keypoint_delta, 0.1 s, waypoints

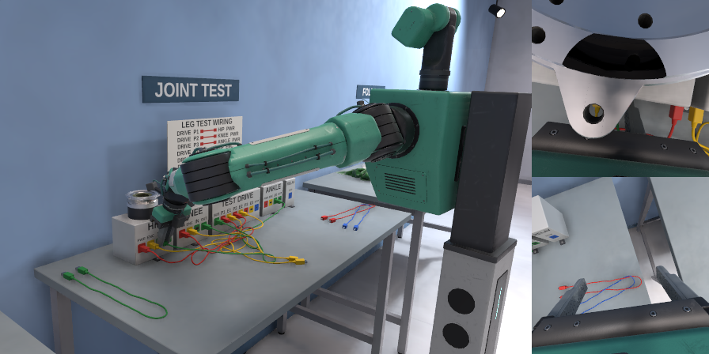R 430 243 1839, -27 93 27, 70 0 72, 110. L -289 478 1184, -30 93 21, 59 1 81, 14. Camera 537, 1 22 97, 100 -4 0

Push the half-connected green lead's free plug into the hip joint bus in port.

R501500501499499497498501498 L499501502503500502498500495
